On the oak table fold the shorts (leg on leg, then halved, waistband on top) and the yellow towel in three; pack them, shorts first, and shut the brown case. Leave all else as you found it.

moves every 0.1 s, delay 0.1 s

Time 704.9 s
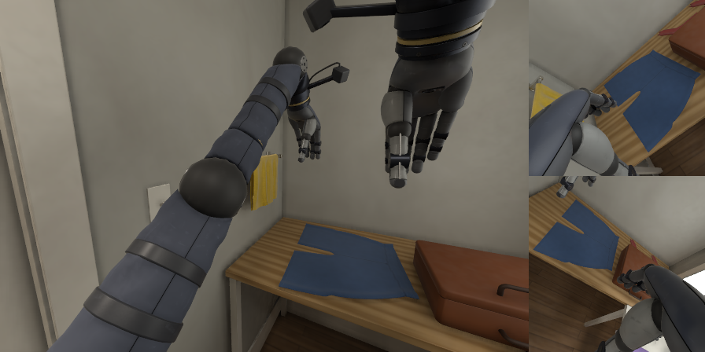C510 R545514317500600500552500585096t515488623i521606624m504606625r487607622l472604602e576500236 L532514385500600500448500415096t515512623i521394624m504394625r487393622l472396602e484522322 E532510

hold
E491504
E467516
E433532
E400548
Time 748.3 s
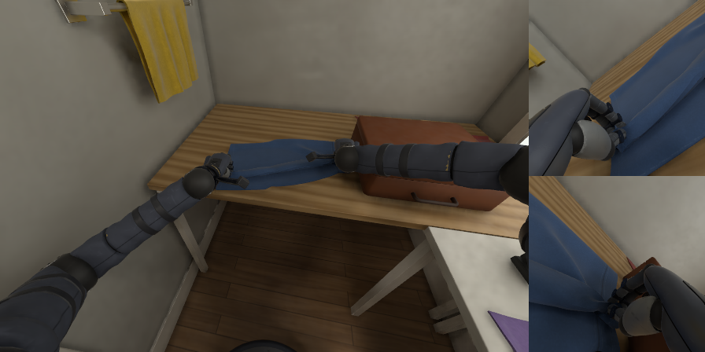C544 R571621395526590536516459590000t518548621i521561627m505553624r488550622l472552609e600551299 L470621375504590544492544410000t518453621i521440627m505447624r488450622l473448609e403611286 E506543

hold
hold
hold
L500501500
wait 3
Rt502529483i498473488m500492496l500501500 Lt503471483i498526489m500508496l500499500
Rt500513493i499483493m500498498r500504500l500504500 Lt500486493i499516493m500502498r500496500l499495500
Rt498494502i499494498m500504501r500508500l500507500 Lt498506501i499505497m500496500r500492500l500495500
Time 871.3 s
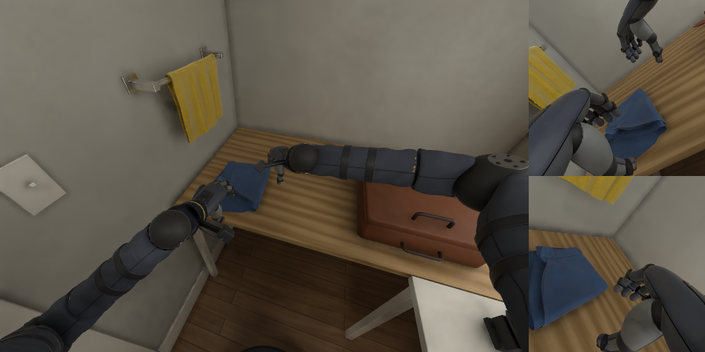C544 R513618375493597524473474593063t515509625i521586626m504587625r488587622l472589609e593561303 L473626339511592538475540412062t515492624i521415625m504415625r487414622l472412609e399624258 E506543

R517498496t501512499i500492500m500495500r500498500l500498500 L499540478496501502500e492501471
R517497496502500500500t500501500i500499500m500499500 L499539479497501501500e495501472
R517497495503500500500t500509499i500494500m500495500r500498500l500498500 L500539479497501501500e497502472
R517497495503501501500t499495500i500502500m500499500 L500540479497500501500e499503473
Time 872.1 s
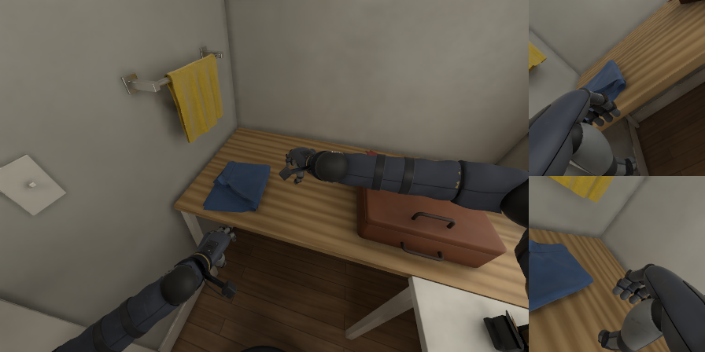C544 R527616372491594532475467591054t515512625i521582625m504582625r488582622l472584609e607562295 L473660321509595529472531409062t515492624i521415625m504415625r487414622l472412609e397626234 E506543

R517497495502501500500t500502500m500497500r500498500l500498500 L502541481498500501500
R516497495502501500500t500505500i500497500 L502541481497500501500
R516497496503501501500t500499500i500499500r500498500l500498500 L502540482497500501500e508503484
R515498496t500503500i500498500 L502536483
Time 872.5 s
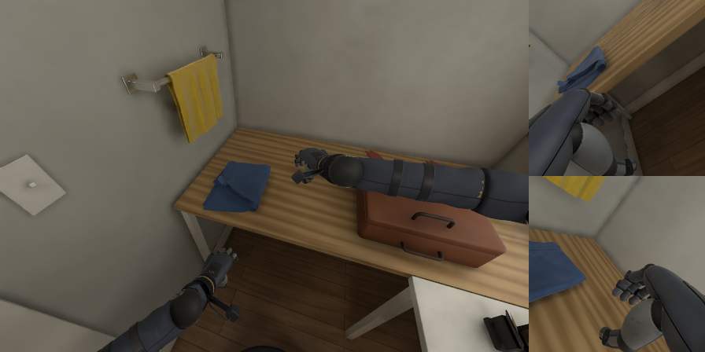C544 R534614370491593536476463590046t515517624i521578625m504579625r488580622l472582609e613562290 L473678313508596526472527408062t515492624i521415625m504415625r487414622l472412609e401628226 E506543

R514498496502500500500t500499500i500499500m500499500 L502531486498500500500
R509498497501500500500 L501522490
R505499498i500501500 L500514494499500500500
R502500500
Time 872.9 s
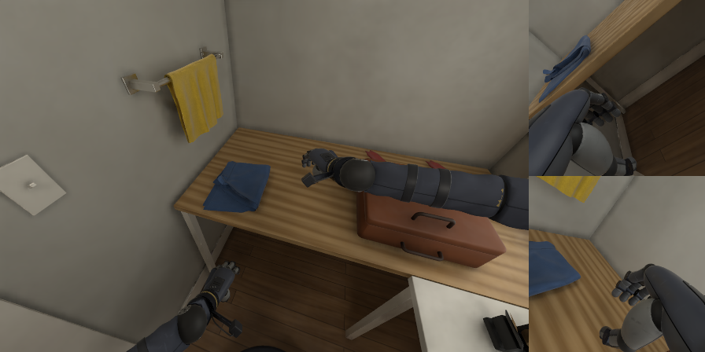C544 R538613369490592537477461589046t515517624i521577625m504578625r488579622l472581609e616562287 L474688308508597524472525408062t515492624i521415625m504415625r487414622l472412609e404629222 E506543

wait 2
L500500500
B500500501
R500500500501500500500 B505500509
B513500525
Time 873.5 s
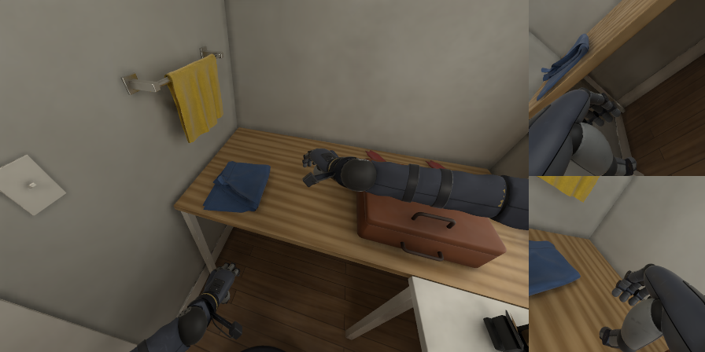C544 R539614369490592537477461589047t515516624i521578625m504578625r488579622l472581609e616563288 L474689308508597524472525408062t515492624i521415625m504415625r487414622l472412609e405629221 E506543

B522501543
R498502504 B528501556
R497502503 B532502563
R498500501 L499500500 B534502567
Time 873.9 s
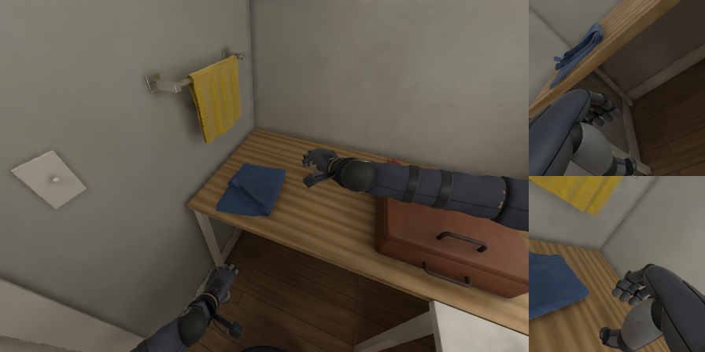C544 R538614369490592538477461589047t515516624i521578625m504578625r488579622l472581609e615563292 L474689308508597524472525407062t515492624i521415625m504415625r487414622l472412609e405629220 E506543

B533502564
B528502555
B521501542
R501499498 B513501524
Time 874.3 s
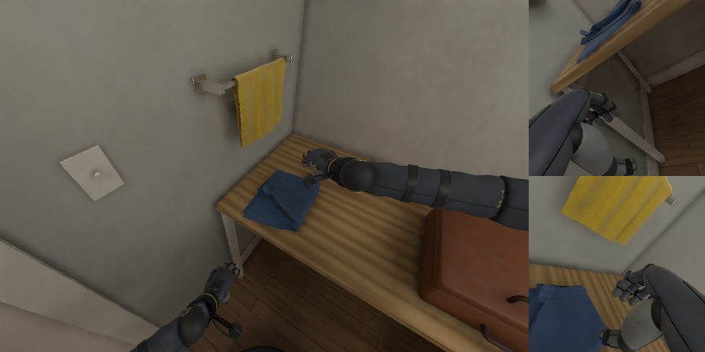C544 R538614369490592538477461589047t515516624i521578625m504578625r488579622l472581609e616563289 L474689307508597524472525407062t515492624i521415625m504415625r487414622l472412609e405629220 E506543

hold
R503498496 L501499499
L501499499
hold
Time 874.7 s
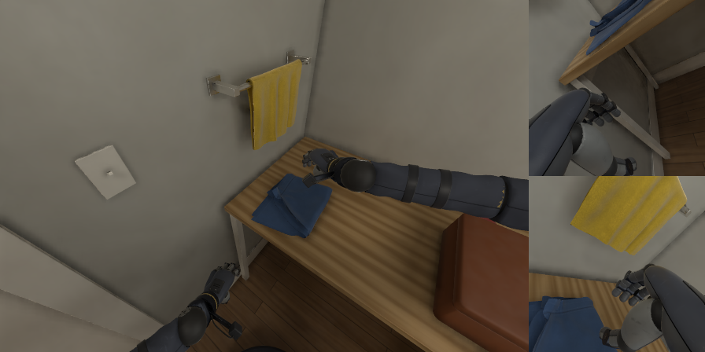C544 R539613369490592538477461589047t515516624i521578625m504578625r488579622l472581609e617563287 L474689308508597524472525408062t515492624i521415625m504415625r487414622l472412609e405629222 E506543

hold
hold
hold
hold
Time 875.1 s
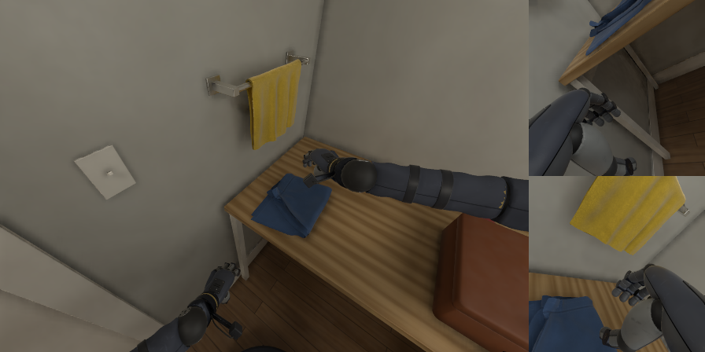C544 R539614369490592538477461589047t515516624i521578625m504578625r488579622l472581609e617563287 L474689308508597524472525407062t515492624i521415625m504415625r487414622l472412609e405629221 E506543

R499499499499500503500
R497499499498500506500
R496499499497501507500
R496498499497501507500
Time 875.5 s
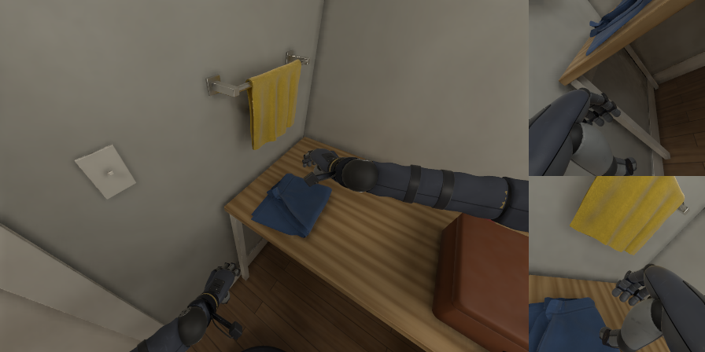C544 R538613368485592536479461590047t515516624i521578625m504578625r488579622l472581609e617563286 L474689308508597524472525407062t515492624i521415625m504415625r487414622l472412609e405629221 E506543

R495497498497501508500
R495498498497501509500
R495499498497501509500
R496499499496501509500
